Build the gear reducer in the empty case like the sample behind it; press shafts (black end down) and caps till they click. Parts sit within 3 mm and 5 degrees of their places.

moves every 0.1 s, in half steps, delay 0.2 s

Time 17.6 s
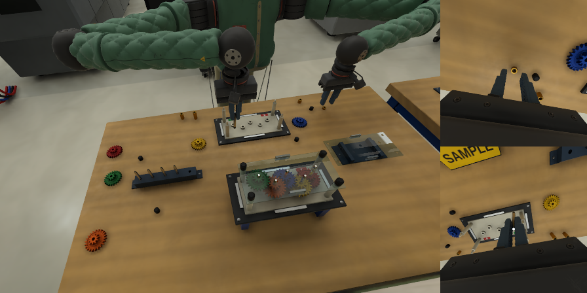C552 R513614370499600499401499485007e389568401 L603640411500600500401500485028e707581481

R581538569
R574542564
R555542550
R532536530
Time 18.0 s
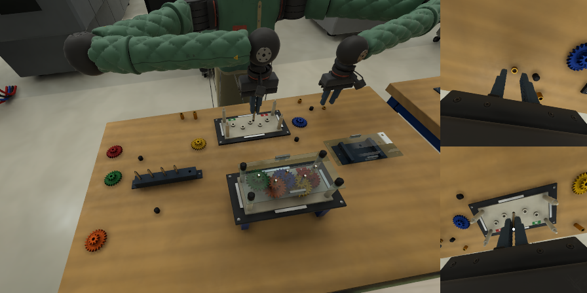C552 R530622384499600500401499485007e403569393 L603640411500600500401500485028e707581481

R511522514
hold
hold
hold
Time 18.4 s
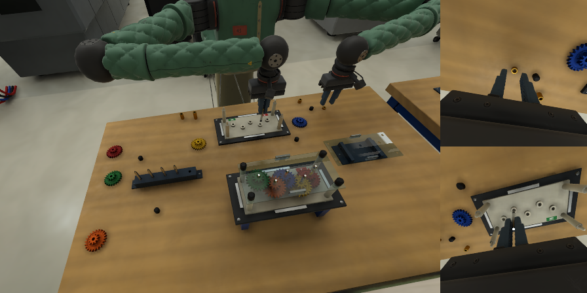C552 R532626386500600500401500485007e406571391 L603640411500600500401500485028e707581480

R499498501
hold
hold
R494500500
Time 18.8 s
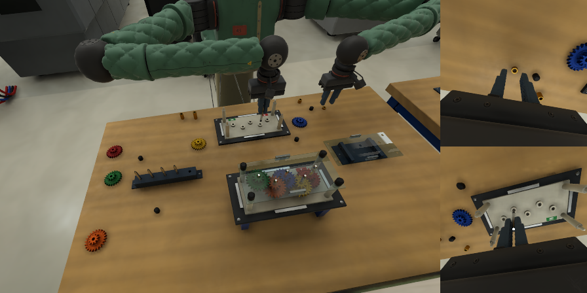C552 R532626386500600500401500485007e407571391 L603640411500600500401500485028e707581481

hold
hold
hold
R499504501
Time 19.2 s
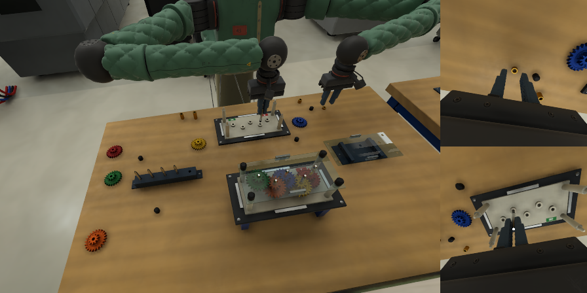C552 R532626386500600500401500485007e406571391 L603640411500600500401500485028e707581481

R499510501
R499512501
R499510501
R497510503
R497512503
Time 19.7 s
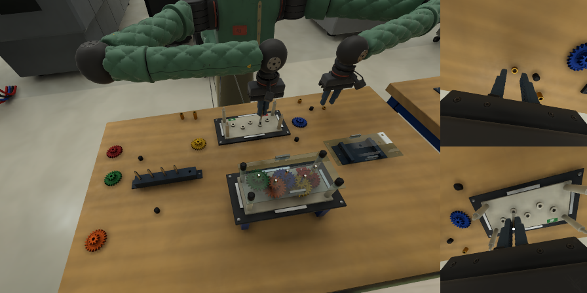C552 R532629386500600500401500485007e406573391 L603640411500600500401500485028e707581481

R499520501e503508497
R499528501
R499520501
hold
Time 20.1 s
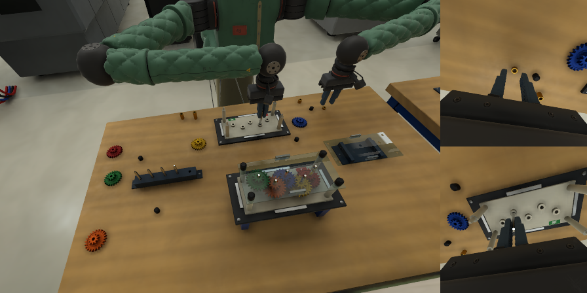C552 R532632386500600500401500485007e406573391 L603640411500600500401500485028e707581481

hold
hold
R499506501
R499498501500500500510
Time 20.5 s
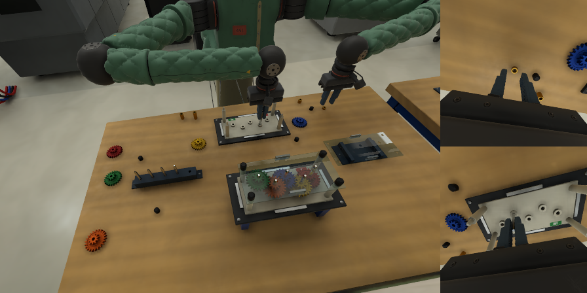C552 R532633386500600500401500485007e406574391 L603640411500600500401500485028e707581480

R499496501
hold
R497494503
R497490503
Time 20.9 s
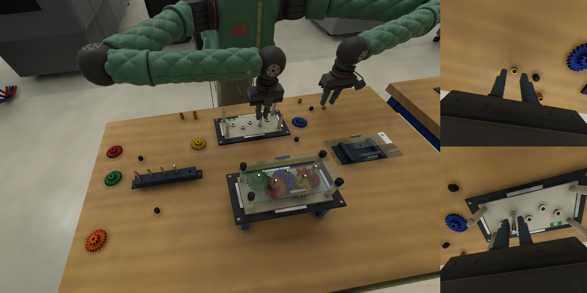C552 R532633386500600500401500485017e406574391 L603640411500600500401500485028e707581481

R497472503
R497448500
R493418499
R485398493500500500504
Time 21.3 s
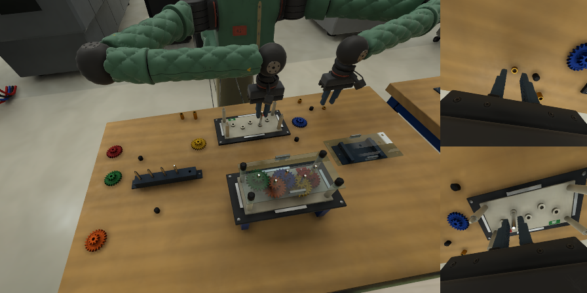C552 R532626386500600500401500485017e406572391 L603640411500600500401500485028e707581481

R463400477e476460518
R441412460e459470526
R420438447e443486533
R413464440e439504535
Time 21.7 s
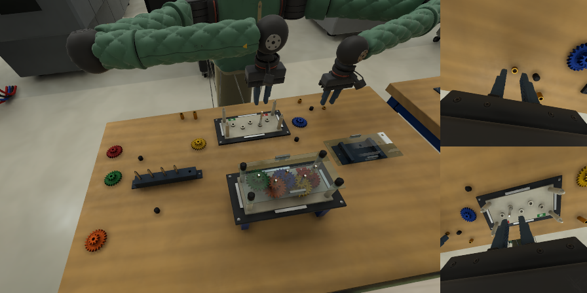C552 R526609381500600499401500485021e400563395 L603640411500600500401500485028e707581480

R406480433e437514536
R403492433e440520536
R404502434e445520535
R404508434
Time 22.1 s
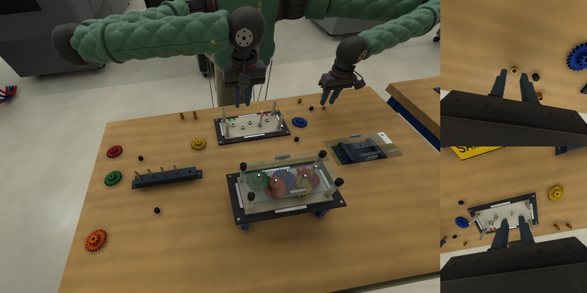C552 R507604368500600500401500485021e387564403 L603640411500600500401500485028e707581481

R407512434
R407516434
R409520435e470518524
R407524434
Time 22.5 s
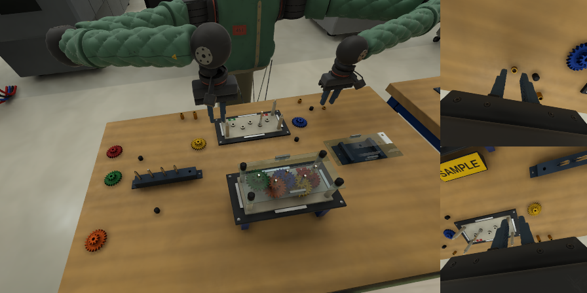C552 R488606354500600500401500485021e377569411 L603640411500600500401500485028e707581481

R412526438
R410532437
R417542441
R427552448e489524508
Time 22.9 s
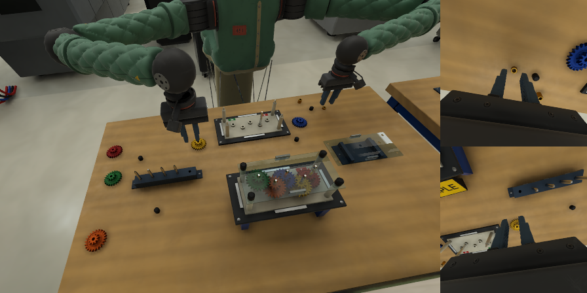C552 R467614338500600500401500485021e369573417 L603640411500600500401500485028e707581481

R451552464e496520501
R475544483e503514497
R493526496
hold
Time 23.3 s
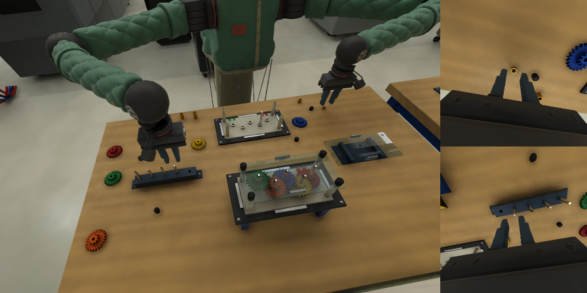C552 R458624332500600500401500485021e366576419 L602640411500600500401500485028e707581481

hold
hold
hold
hold
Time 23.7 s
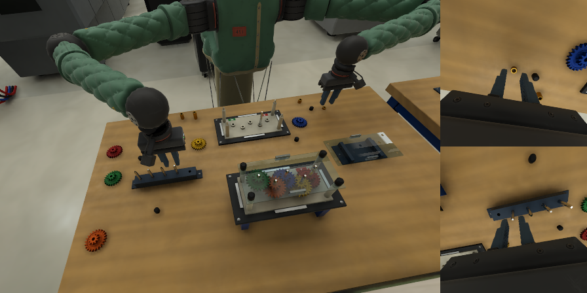C552 R458625332500600500401500485021e366577420 L602640411500600500401500485028e707582481

R503496503
hold
R503494503
R503496503
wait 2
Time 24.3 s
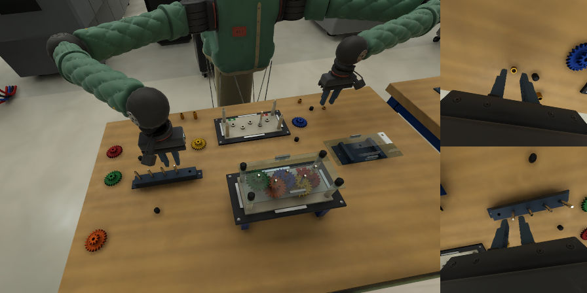C552 R458624332500600500401500485021e367577419 L602640411500600500401500485028e707582481

R501516501
R501536501
R501546501
R501538501
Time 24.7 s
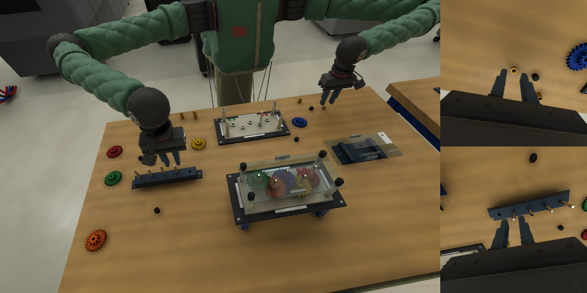C552 R458628332500600500401500485021e367578419 L603640411500600500401500485028e707582481

R500522503
hold
hold
R501496501500498500479
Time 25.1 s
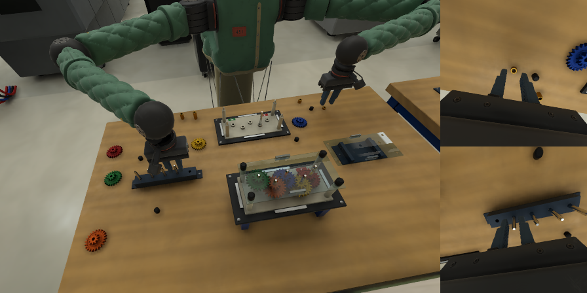C552 R458634332500600500401500485021e366581419 L602640411500600500401500485028e707582481

hold
R501498501500500500500
hold
R501492504
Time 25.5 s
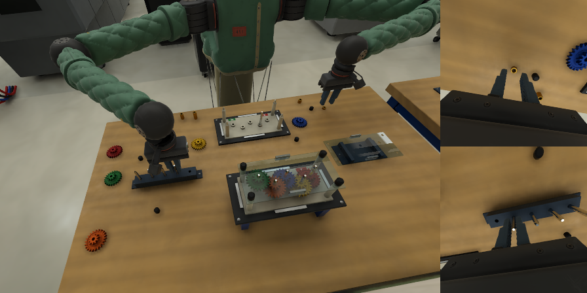C552 R458634332500600500401500484007e366581419 L602640411500600500401500485028e707582481

R501472504
R503444503
R507416507e514468489
R518398516
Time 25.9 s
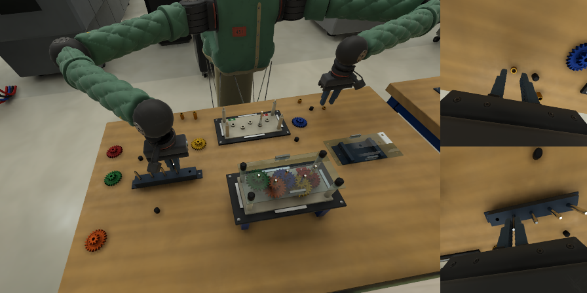C552 R458629332500600500401500485007e366579419 L602640411500600500401500485028e707582481

R544410533
R570430552
R586460564
R593476572e537484466
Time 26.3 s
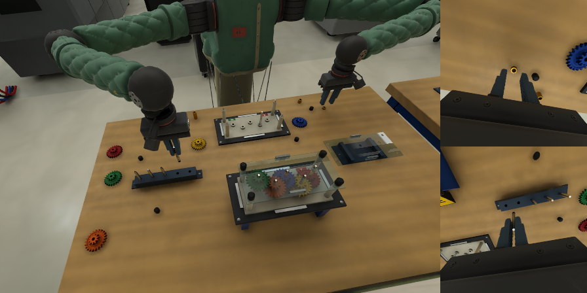C552 R466612337500600499401500485007e369573418 L603640411500600500401500485028e707582481

R595484572e539484465
R595482572e544484462
R593484572e548486461
R593484572
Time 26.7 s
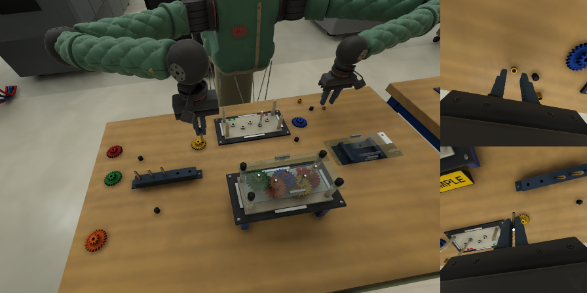C552 R488608353499600499401499485007e375569412 L603640411500600500401500485028e707582481

R593484572
R591484570
R591486570e564484457
R594490573e571480455
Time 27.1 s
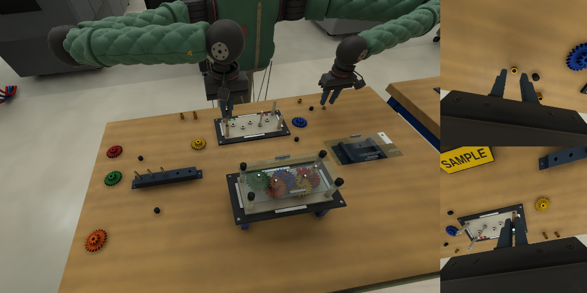C552 R507605368500600499401500485007e385566405 L603640411500600500401500485028e707582481

R594496573e574484455
R593504569e577492455
R588522567e578500457
R583540564
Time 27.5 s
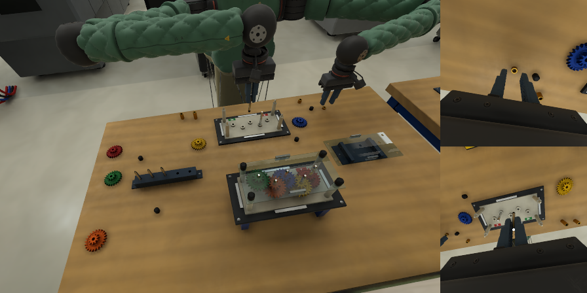C552 R524605380500600500401499485007e399561396 L603640411500600500401500485028e707582481

R567562554
R548578540
R525574523
R511558511
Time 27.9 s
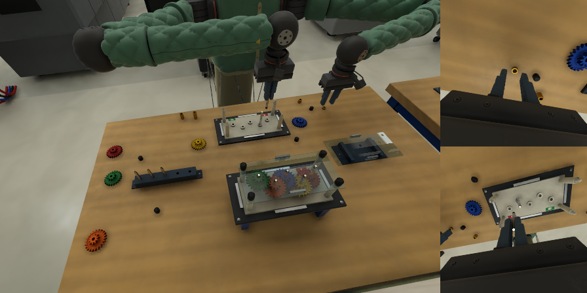C552 R539617391499600500401499485007e413565389 L603640411500600500401500485028e707582480

R501528504e506518494
Re503506497
hold
hold
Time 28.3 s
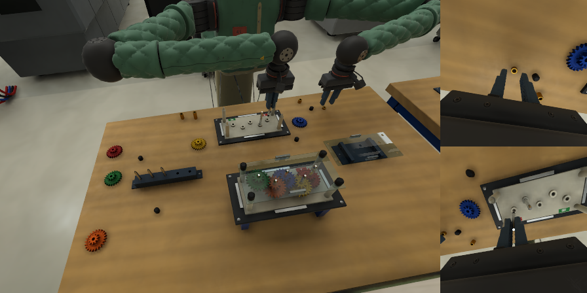C552 R540626392500600500401500485007e415568388 L603640411500600500401500485028e707582481

hold
hold
R496498501
R494498500
R494498500
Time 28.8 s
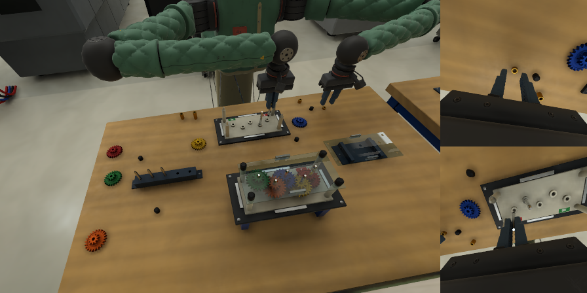C552 R540626392500600500401500485007e414568388 L603640411500600500401500485028e707582481

hold
hold
R497506503 L499510501
R497516503 L497524500
R499518501 L497530500
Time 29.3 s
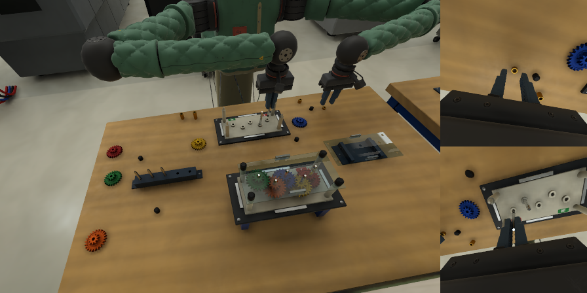C552 R540626392500600500401500485007e414569388 L603640411500600500401500485028e707582481

R499514501 L499524501500498500472
R499508501 L497514503
R497510503 L497504503
R497518500
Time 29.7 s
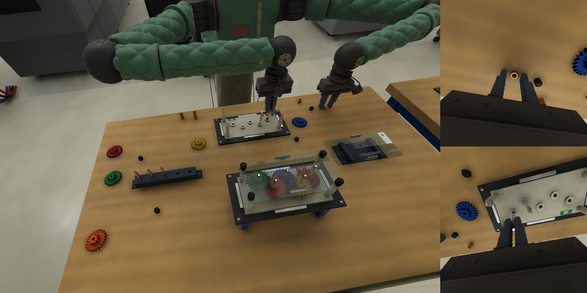C552 R540630392500600500401500485007e414571388 L603646411500600500401500484028e707585480

R497528500 L499496501
R497520500
hold
hold
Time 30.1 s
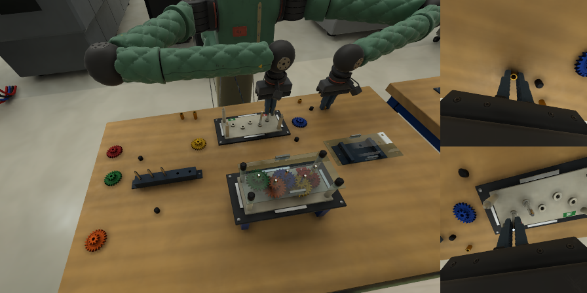C552 R540633392500600499401500485007e414573387 L603646411500600500401500484013e707585480

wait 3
L497496500
hold
L496496501
L496496501
hold
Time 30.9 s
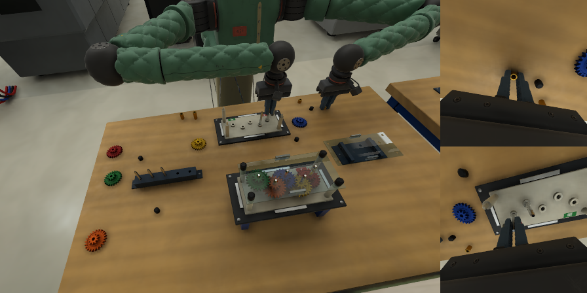C552 R540633392500600500401500485007e414573388 L603646411500600500401500484013e707585480

hold
R497506503
R497500503500500500510
R497498503
hold
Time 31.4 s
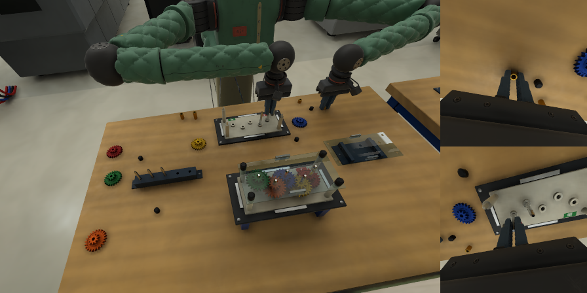C552 R540633392500600500401500485007e414573388 L602646410500600500401500484013e707585480

hold
R497492503 L497492503
R499472501 L494472500
R497446500e503472503 L486450497
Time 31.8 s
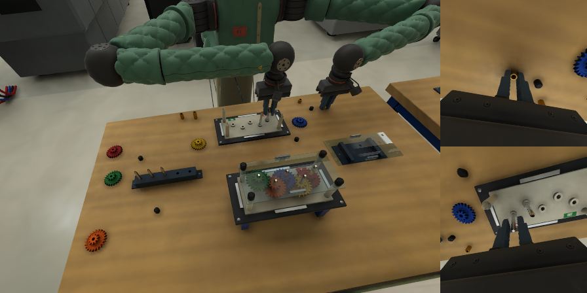C552 R540632392500600500401500485017e414573388 L602646410500600500401500484013e707585480

R492416500 L458432488
R482398498500500500524 L428428478e460466422
R458396494 L404436468e442464398
R432414488500502500500 L396452465e432472393
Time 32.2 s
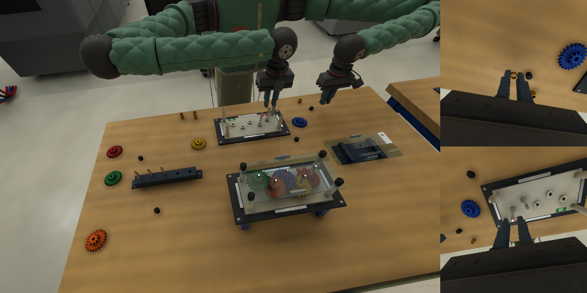C552 R538617392500600500401500485017e412564390 L595634408500600500401500484013e703579471

R408436484 L389464464e425480392
R394456481 L389466464e422482397
R386478480 L387472465e416486400
R386490478500502500500 L387476465e412490404
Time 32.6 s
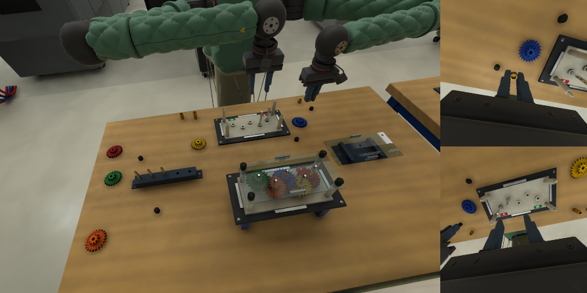C552 R519603388500600500401500485041e397560398 L571626399500600500401500484013e688573451

R386500478 L389478464e405488409
R388506478 L391482464e405488417
R390512479 L391484464499502501500
R390516479499502501500 L397488466
